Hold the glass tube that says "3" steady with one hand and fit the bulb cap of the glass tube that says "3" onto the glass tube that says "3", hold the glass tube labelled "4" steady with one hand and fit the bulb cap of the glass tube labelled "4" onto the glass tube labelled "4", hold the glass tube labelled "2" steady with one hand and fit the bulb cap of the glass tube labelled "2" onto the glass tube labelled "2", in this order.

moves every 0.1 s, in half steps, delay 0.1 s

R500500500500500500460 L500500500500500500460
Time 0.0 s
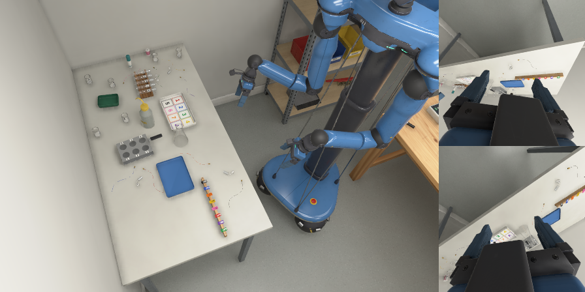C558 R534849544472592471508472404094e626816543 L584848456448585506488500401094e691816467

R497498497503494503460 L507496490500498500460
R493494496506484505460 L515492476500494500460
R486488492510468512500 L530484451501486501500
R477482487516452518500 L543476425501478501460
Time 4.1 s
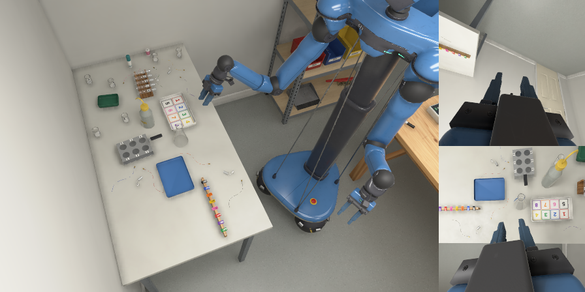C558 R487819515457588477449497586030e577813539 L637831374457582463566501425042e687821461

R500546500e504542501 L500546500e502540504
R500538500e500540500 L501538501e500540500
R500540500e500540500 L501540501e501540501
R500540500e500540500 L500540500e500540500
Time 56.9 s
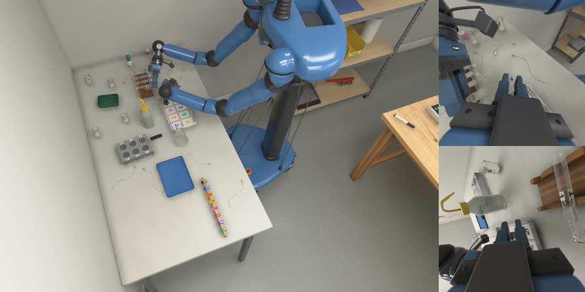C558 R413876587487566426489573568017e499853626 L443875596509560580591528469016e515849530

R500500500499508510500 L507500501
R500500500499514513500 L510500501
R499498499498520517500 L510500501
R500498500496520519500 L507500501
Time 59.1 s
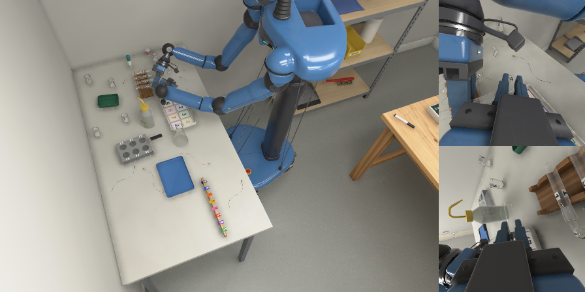C558 R413876587463560429489573568017e512861625 L440874596513560579590526466016e510845531

L490498499
L494500500
R503498500500500500500
hold
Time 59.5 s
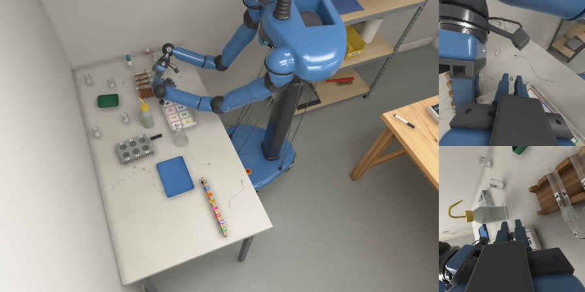C558 R413876587463560429489573568017e512861625 L438874596513560579590526466016e508843531

hold
L493498499
L484498499
L480498498500500500500
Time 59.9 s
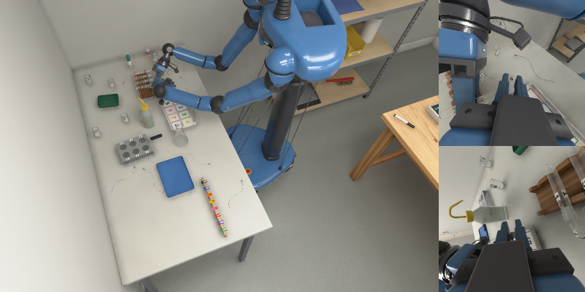C558 R413876587462560429489573568017e512861625 L437874596513560579590526466016e507842531

R503500500 L483498498
L481498496
L480496498
L479496496
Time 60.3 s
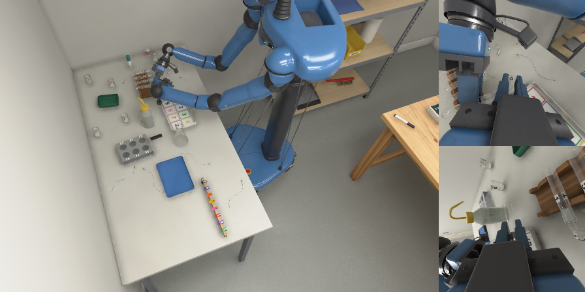C558 R412876587461559430488573568017e512861625 L435875596515559579591524465016e504839532

L477496495
L479496496
L483496498
hold
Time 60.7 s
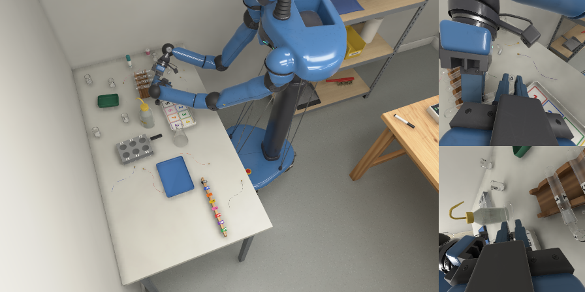C558 R411876587461559429488573568017e512860625 L433875595516559579590524464016e502836532

hold
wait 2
L496496499
L506496500
L511496500
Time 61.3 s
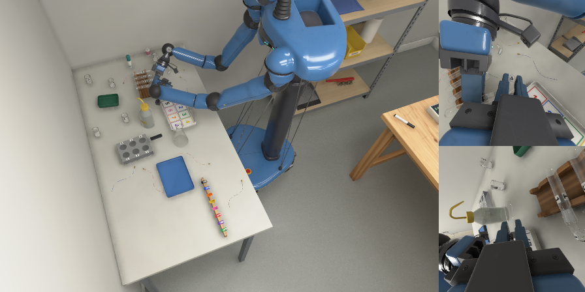C558 R412876587462559429488573568017e512860625 L434874595515559579591524465016e503837532

L513498501
L511498502
hold
hold
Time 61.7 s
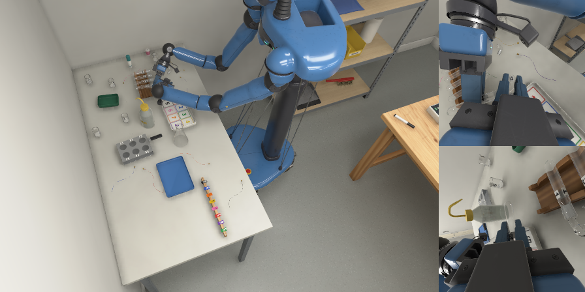C558 R414876587463560429489573568017e513861625 L435874595512560579591526467016e506841531

hold
hold
L504498501500502500520
hold
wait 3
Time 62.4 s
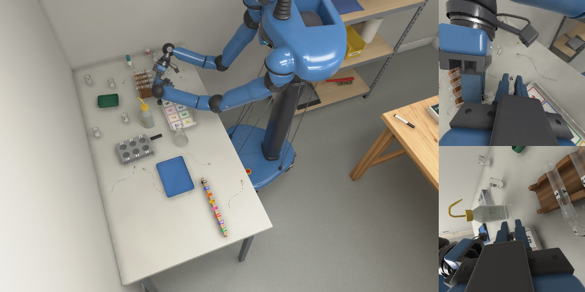C558 R413876587463560429489573568017e512861625 L436874595513560579590526466030e506841531

hold
L500496497
R504500501 L497490489500498500500
L501476479
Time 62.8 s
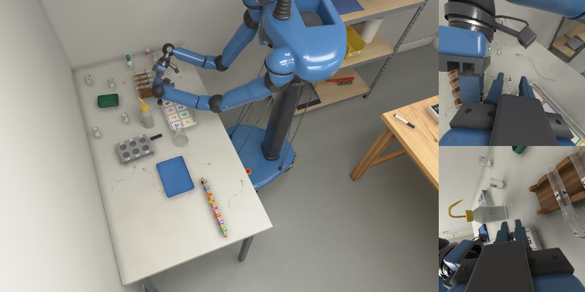C558 R413876587463560429489573568017e513861625 L436874595513560579590526466036e506841531

L510462469
R494500503510496501500 L520456467
R485500505523494505500 L527458471
R472502509537490507500 L525468479
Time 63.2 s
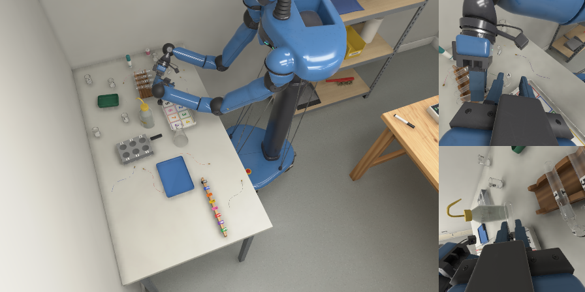C558 R413877588463562430488571569017e512860625 L438867589512560579591526467036e508844528

R459502514553486508500 L515484490
R451502517561484511500 L506494497
R450502521563484512500
R457508520554488510500
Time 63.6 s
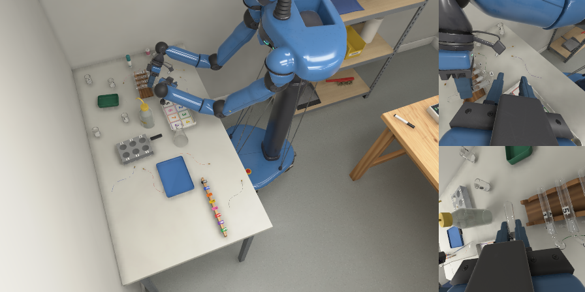C558 R403877591464583457474535590017e499853620 L441862586512560579591526467036e511846527

R471520514538492506500
R485534508523494505500 L503498500
R493546504
R499550501
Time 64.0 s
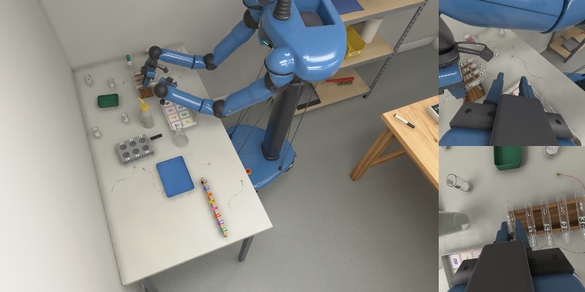C558 R397882594463590477467511594017e496850617 L441862586512560579591526467036e511846527

R501546501
R503536500
R501526499
R501514499
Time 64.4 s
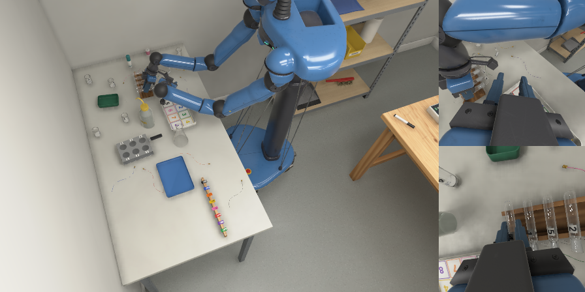C558 R397893594462590477467510594017e498852617 L441862586512560579591526467036e511846527

hold
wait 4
R500498500
hold
R500498500
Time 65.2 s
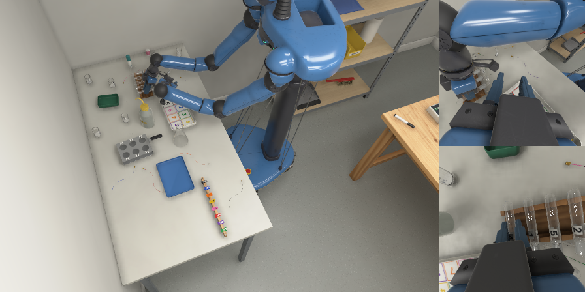C558 R397894594462590477467510594017e498852617 L441862586512560579591526467036e511846527

hold
hold
R500500500500500500513 L500500500500500500506
hold
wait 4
